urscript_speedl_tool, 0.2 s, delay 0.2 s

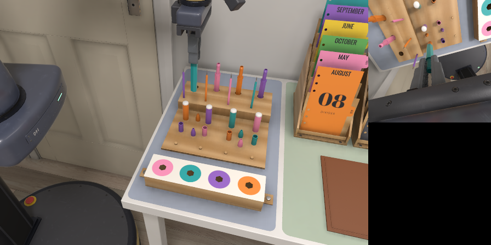R 18 339 575, -1 100 0, -26 0 -97, 9. Base. Camera 537, -1 69 73, 100 2 0

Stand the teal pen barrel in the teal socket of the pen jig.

speedl(in_tool([0.039, 0.214, 0.044, 0.00, 0.00, 0.00]), a=5)
rq_move(237)
set_base([0.000, 0.000, 0.00])
